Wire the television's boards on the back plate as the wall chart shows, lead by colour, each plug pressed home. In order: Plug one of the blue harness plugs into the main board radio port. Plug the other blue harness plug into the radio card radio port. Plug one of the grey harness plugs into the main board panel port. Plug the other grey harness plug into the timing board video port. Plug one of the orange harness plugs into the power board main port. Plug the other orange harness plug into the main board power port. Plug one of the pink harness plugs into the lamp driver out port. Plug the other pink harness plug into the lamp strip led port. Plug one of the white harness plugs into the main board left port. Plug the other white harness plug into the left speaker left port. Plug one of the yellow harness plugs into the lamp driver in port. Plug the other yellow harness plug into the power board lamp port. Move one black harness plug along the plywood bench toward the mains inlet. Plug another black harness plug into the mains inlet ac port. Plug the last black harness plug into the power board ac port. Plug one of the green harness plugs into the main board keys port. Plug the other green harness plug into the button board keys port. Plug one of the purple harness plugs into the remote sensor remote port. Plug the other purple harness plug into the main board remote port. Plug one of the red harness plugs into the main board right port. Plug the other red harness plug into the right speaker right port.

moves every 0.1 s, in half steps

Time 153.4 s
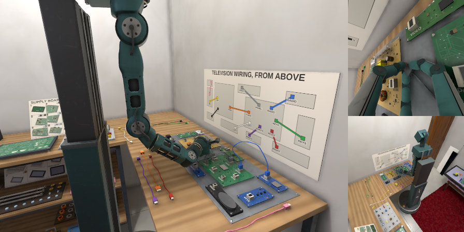C516 R543616479548553570470585457015t500487655i514508651m484509651e456556423

Rt500501499
Rt500510495
hold
hold
hold
hold
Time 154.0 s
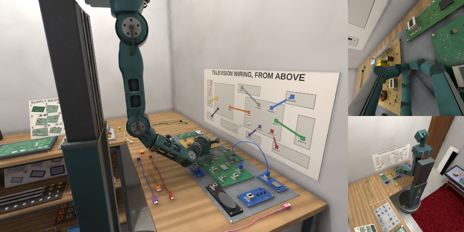C516 R543616479548553570470585457010t500495651i514508651m484509651e456556423

R499486497
R499470497
R498452499498498499500
R497436501494496498500
R501416504483488494500
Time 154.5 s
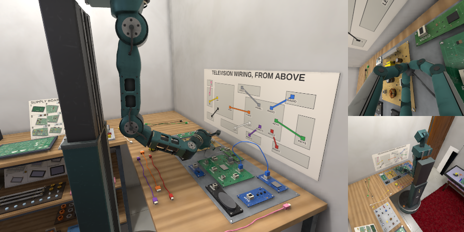C516 R543604480546555570472584453010t500495651i514508651m484509651e450556422

R506404507469480491500
R514406507457476489500
R521420508448476490500
R525444507443476492500
R526468503442478496500
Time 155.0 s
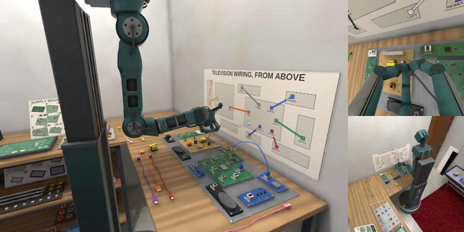C516 R548585482539577550492557418010t500495651i514508651m484509651e453556422

R526484503441480498500
R526490503441482498500
R526496505439484497500
R525502507439486499500
R525508507439486499500
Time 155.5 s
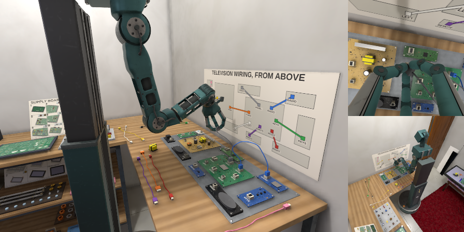C516 R556584482536593509506508400010t500495651i514508651m484509651e472555430

R525516507439486499500
R523528506438486501500
R521544506440486501500
R519564505442488502500
R514582503448490502500
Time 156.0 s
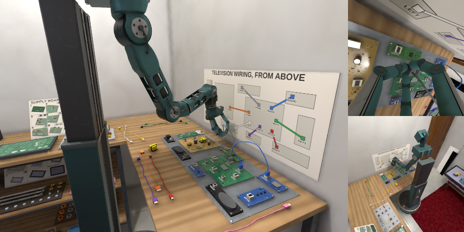C516 R562595482536586464517456412010t500495651i514508651m484509651e486548445

R506578500464492500500
R501568498483494500500
R497550497
R495532496500500500500
R493516495
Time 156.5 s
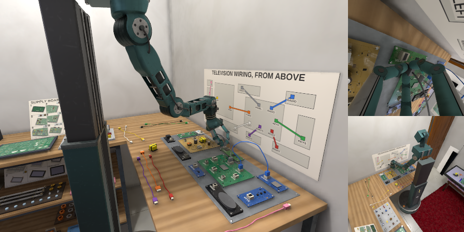C516 R564609482537581454520445419010t500495651i514508651m484509651e490545450

hold
hold
R496500499
hold
hold
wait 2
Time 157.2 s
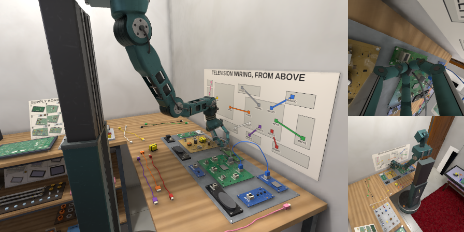C516 R564609482537581454520445419010t500495651i514508651m484509651e490545450

hold
R496500499
hold
R496498499
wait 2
R498500499
R503500499503500499500
R506500500
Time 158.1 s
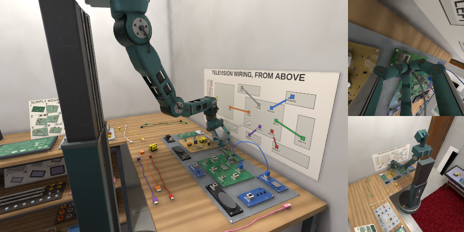C516 R565609483537581455519446418010t500495651i514508651m484509651e490545451

R506500500504502499500
R506500500504502499500
R506498500504500499500
R506498502504500499500
R502498501
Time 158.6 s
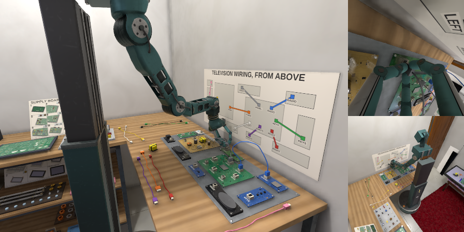C516 R567610484537583457519448416010t500495651i514508651m484509651e492544451

hold
hold
hold
R496498499
R496498499503500499500
R496500499
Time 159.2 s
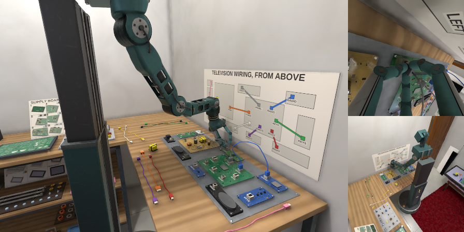C516 R567610484537583458519449416010t500495651i514508651m484509651e493544451

R496500499
R498502499
R498500499503500499500
R498500499
hold
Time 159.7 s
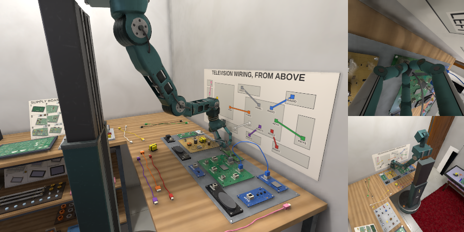C516 R567611484537583458518449416010t500495651i514508651m484509651e493544451

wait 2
R499502497
R501506496504500501500
R503508497506500502500
R503508497508498503500
R503508497t500502500
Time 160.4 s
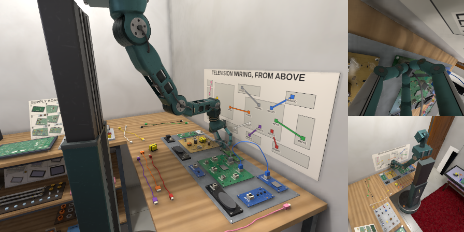C516 R567612484535585460520451415009t500496650i515508651m484509651e494543451

R504510495506500500500t500502500
R506510496
R507510494506500500500t500499501
Rt500496502
Rt500494503
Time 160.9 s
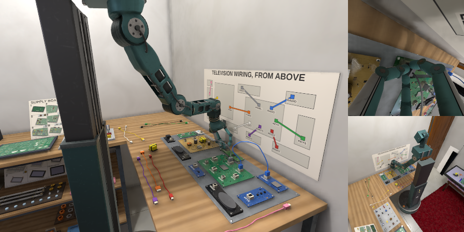C516 R567613484535585461520452414007t500499648i515508651m484509651e495543450

hold
hold
R505510493
R505512491
R505512491504500501500
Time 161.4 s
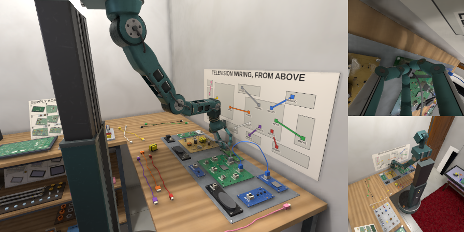C516 R567613484535585461520453414008t500499648i515508651m484509651e496543450

R505514491
R505514491504500501500
R505516491
hold
hold
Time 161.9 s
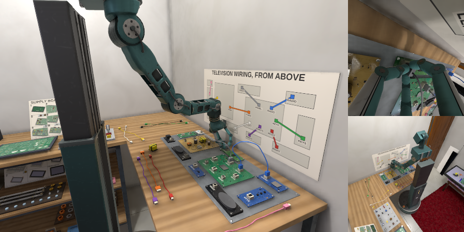C516 R567613484534586462520454414008t500499648i514508651m484509651e497542449

R501512492t500498501i473484481m527484481
R498506495t500499500i490494495m510494495
R496502494500500500500i500500501m500500501
R495498496t500499500i501500500m499500500
R495496496t500498500i501501500m499500500
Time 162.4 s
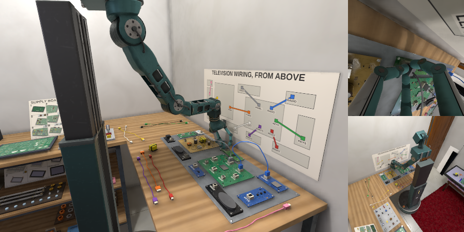C516 R567613484535586462520454414012t500498649i516510652m482511652e496543449

R496494494t500497500i501501499m499501499
R492486497t500491501i504503499m496502499
R489480502t500482503i509505500m491505500
R484470509t500483503i509505501
R479460516t500488502i504503501m496503501
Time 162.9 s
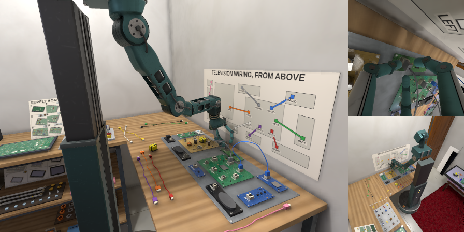C516 R567608485534586463520454413037t500479651i525514652m474515652e494544449

R475446521t500494501i500500501m500500501
R471440526i497498501m503498501
R470440525m504498500
R472448524m504498500
R479462516
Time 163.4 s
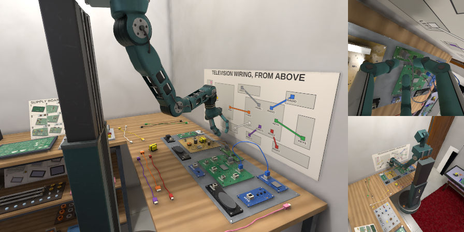C516 R562594490535586462520454414035t500475652i522513653m477513652e490545451

R489474507
R496486499500500500500
hold
hold
hold
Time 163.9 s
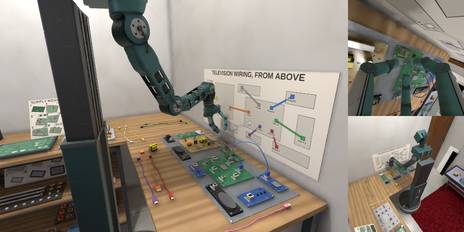C516 R561592491535586462520454414034t500475652i522513653m478513652e491544452

hold
hold
R494484487493494495500i499499500m501500500
R489466479487486489500
R484448469480476484500
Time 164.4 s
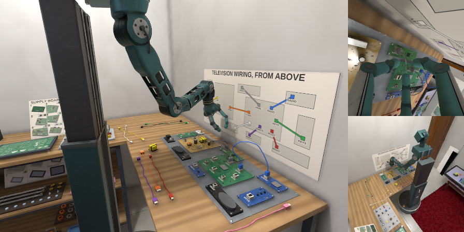C516 R561587487541582460523448418033t500475652i521512653m479512652e489545451

R481436459473470480500
R479428446467466475500
R480430433461462473500
R485442418456460475500
R492460405452460480500
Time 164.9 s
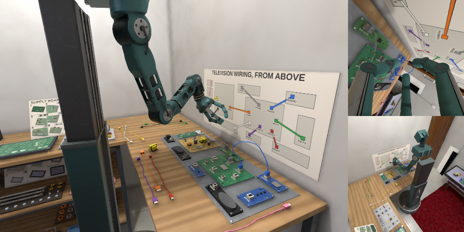C516 R558570471570556457532421448033t500475652i521512653m479512652e478551444

R495478396450462486500
R497494392447464493500
R499504391446466502500
R499510393443470509500
R496516394443474515500
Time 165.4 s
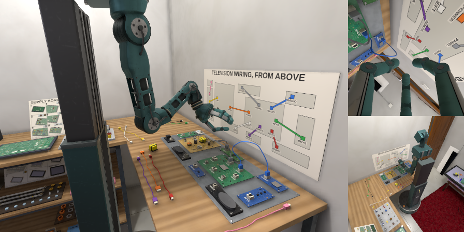C516 R559568445584537460541409501033t500475652i521512653m479512652e465556429

R494518400444476520500
R495518404446480525500
R493516408447482529500
R492518412447486534500
R493518414446490536500
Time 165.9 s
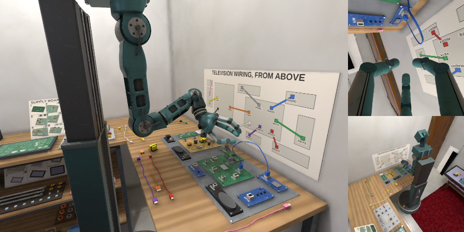C516 R559572420582539457557434548033t500475652i521512653m479512652e459556424

R497518416450494539500
R499518416451498542500
R499518421454500545500
R500516425454504545500
R500516430456506546500
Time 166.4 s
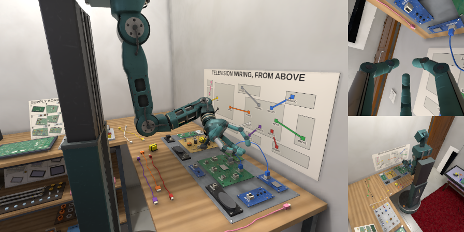C516 R558576400566546440572485568033t500475652i521512653m479512652e464556425

R501514434458508546500
R500512442463508542500
R499510451468508535500
R497510461474508529500
R496506471482506521500
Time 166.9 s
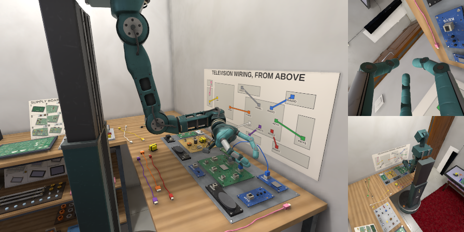C516 R558579386546545423574528561033t500475652i521512653m479512652e474555427

R495502483490502511500
R496502494
R496502499500500500500
hold
B500500499
B500500492
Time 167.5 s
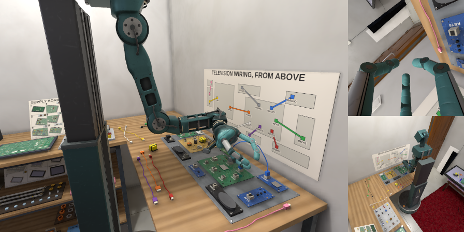C516 R558579385544544422573532560033t500475652i521512653m479512652e475554427

B500500479
B500500464
R495500496 B500500450
R496500494 B500500438
R496502494 B500500430
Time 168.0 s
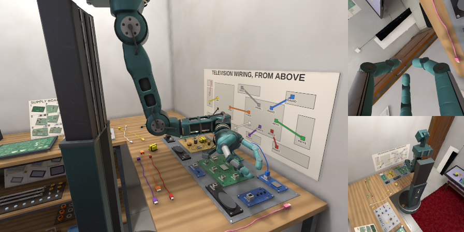C516 R552579369533544416581532549033t500475652i521512653m479512652e476554422

R495502496500502500500 B500500425
B500500423
B500500424
B500500428
B498500432
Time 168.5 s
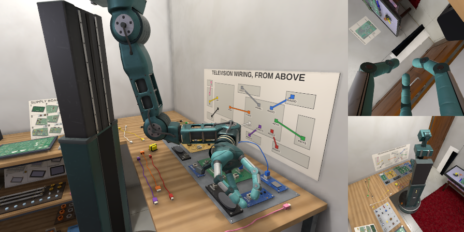C516 R536579341510544411591533526033t500475652i521512653m479512652e476554412

B498500443
B499500458
R495500502 B500499476
B499499492
R502502505500498500500 B490499500
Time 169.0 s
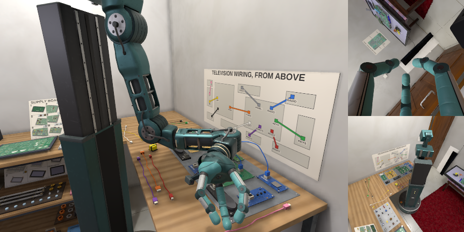C516 R524579329498544410594532514033t500475652i521512653m479512652e474554407

B475499502
B459499500
B448500498
B443500497
R491498501 B445500498
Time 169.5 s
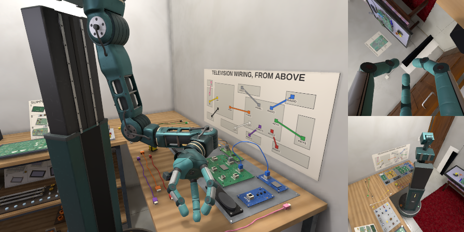C516 R504579337499544410594532515033t500475652i521512653m479512652e454554414

B454500499
B468500499
B485500500
B497500504
R509516469 B501500513
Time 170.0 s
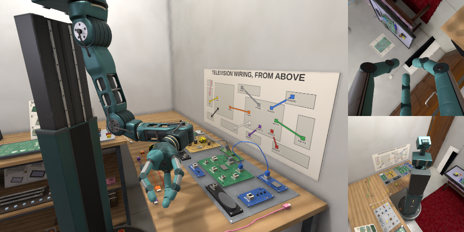C516 R489577346499542409594532514033t500475652i521512653m479512652e443553416

B501500524
B501500534
R499512478 B500500543
R498502499 B500500551
R498496516 B500500558
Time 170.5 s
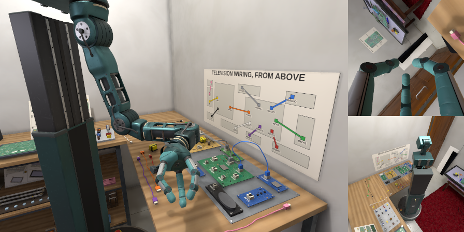C516 R502580349510545411591532526033t500475652i521512653m479512652e447553420

B500500564
B500500571
B500500576
B500500580
B500500583
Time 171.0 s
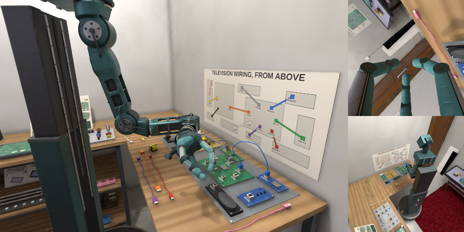C516 R519580378532544416581532548033t500475652i521512653m479512652e443554432

B500500585
B500500586
B500500586
R505506485 B500501585
B500501582
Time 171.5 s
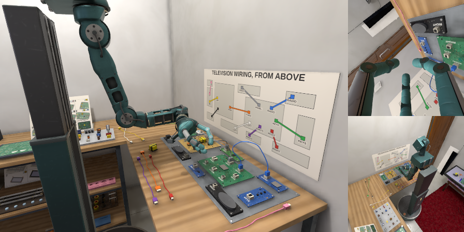C516 R527578418557543430563532571033t500475652i521512653m479512652e443554444

B499500576
B499500571
B500500568
B501500562
B500500554
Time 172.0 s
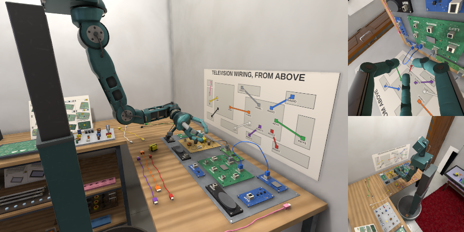C516 R528579447572544446543532584033t500475652i521512653m479512652e439553453

B500500546
R490498498 B500500537
B501500528
B501500518
R484494498
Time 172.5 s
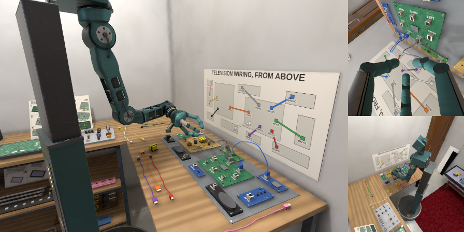C516 R526580463578544456532532589033t500475652i521512653m479512652e433554456

hold
hold
hold
hold
hold
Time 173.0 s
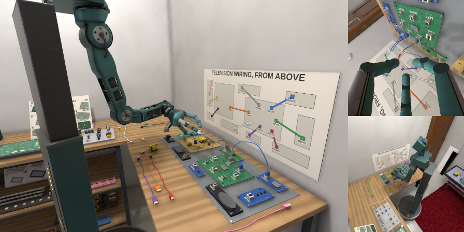C516 R525579463578544456532532589033t500475652i521512653m479512652e433554456

hold
hold
hold
R476494483495500507500
R461496467491500518500
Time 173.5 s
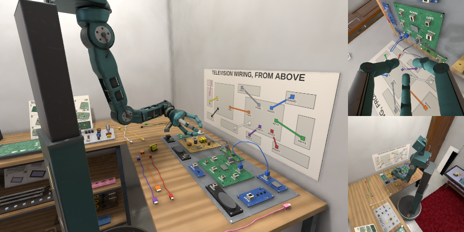C516 R524579462577545455532534589033t500475652i521512653m479512652e432554455

R448500449485500529500
R438500437481500536500
R422500422477502545500
R408500415474502552500
R402506413471504555500
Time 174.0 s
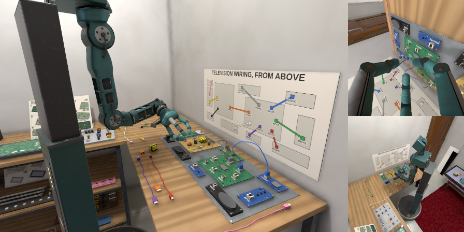C516 R506579445559560446515557581033t500475652i521512653m479512652e420556444

R402512413471504555500
R405530416472506554500
R410550425474506548500
R419576441477502539500
R430594457483498528500
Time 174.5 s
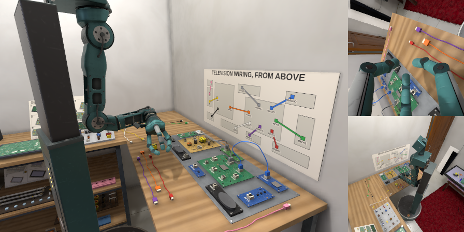C516 R482588426528565429488575565033t500475652i521512653m479512652e408555434

R444594473490494516500
R458580480495494509500
R477558481499496504500
R492538480
R499520485
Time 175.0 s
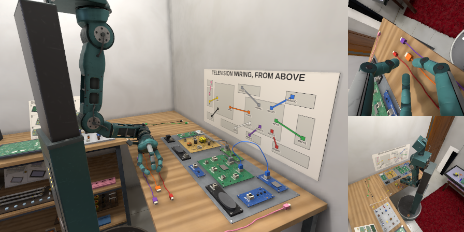C516 R473606420526563427480578559033t500475652i521512653m479512652e405554431

hold
hold
hold
R504510489
R509520480500498500500
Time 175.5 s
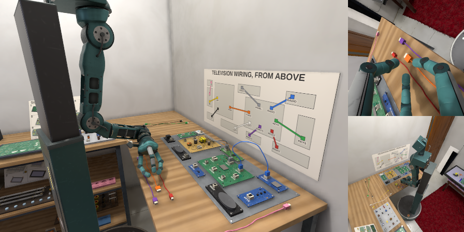C516 R474607418526563427480578560033t500475652i521512653m479512652e405554432

R512526473
R510526472
R510524474
R508518479
R505510487
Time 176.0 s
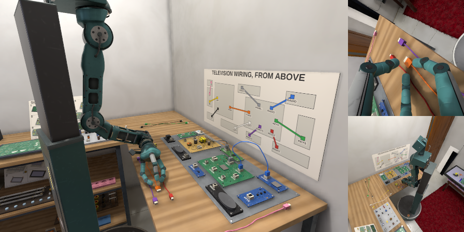C516 R476613413526563427479578559033t500475652i521512653m479512652e405554435

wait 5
R498504495
hold
hold
R499502496
hold
R500504494
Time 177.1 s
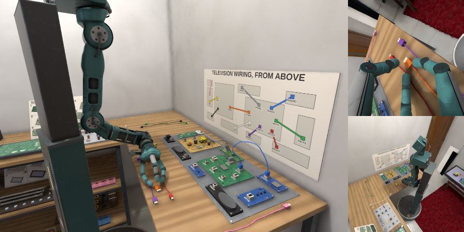C516 R476613413526563427479578559033t500475652i521512653m479512652e405554436

R504512484
R507518475
R507518475
R505514481
R504508489
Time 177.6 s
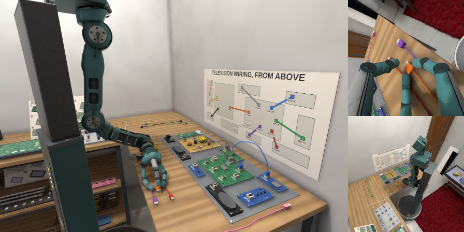C516 R478616409526563427479578559032t500475652i520512652m479512652e406555438

R503506492500498500500
Ri502501501
R500506494
R500506494500500500500i503501501
hold
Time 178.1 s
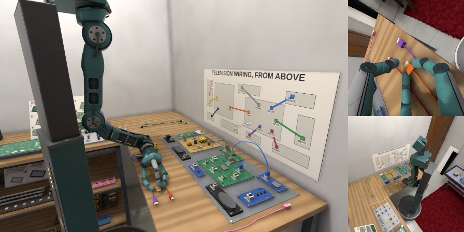C516 R478616409526563427479578559031t500475652i520511652m479512652e406555438

Rt500502500i499500500m502499500
Rt500504500i497498500m504498500
hold
Rt500504500i497498500m504498500
Rt500504500i499500500m502499500
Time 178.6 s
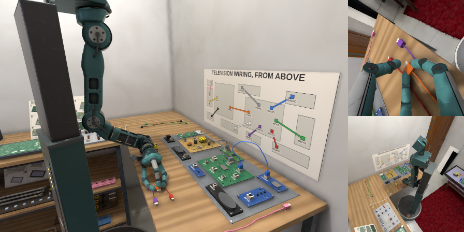C516 R478616409526563427479578559025t500480652i518510652m482510653e406555438

Rt500504500i501501500m499500500
Rt500504500
Rt500504500
Rt500504501
Rt500504500
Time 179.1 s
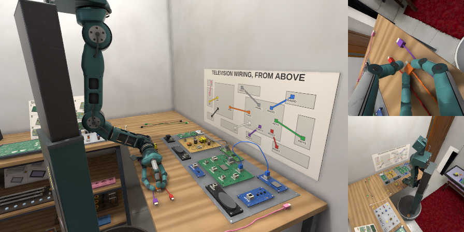C516 R478616409526563427479578559021t500486652i518510652m482510652e406555438

Rt500505500
Rt500505500
Rt500505500
Rt500505500
Rt500505500
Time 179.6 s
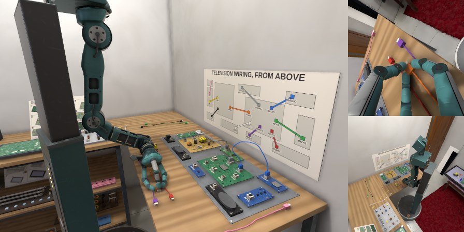C516 R478616409526563427479578559016t500493653i518510652m482510652e406555438

Rt500505500
Rt500502500m501499500
Rt500508495i490494496m512493495
Rt500519487i476486486m525485485
Rt500526479i466480474m535480473
